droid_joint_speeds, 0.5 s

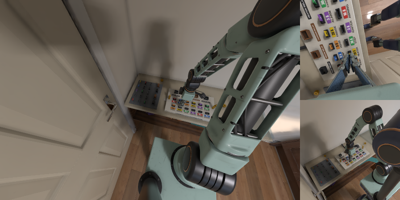R joints 2 29 9 127 -10 25 -77, 403 39 70, 0 0 -100, -100 -3 0, 3. Torso joints 439. Base. Camera -13 155 702, 52 15 -84, 28 -96 0

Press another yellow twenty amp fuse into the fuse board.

[-0.02, 0.04, -0.02, 0.00, -0.01, -0.04, 0.03, 1.00, 0.000, 0.000, 0.000, 0.000]
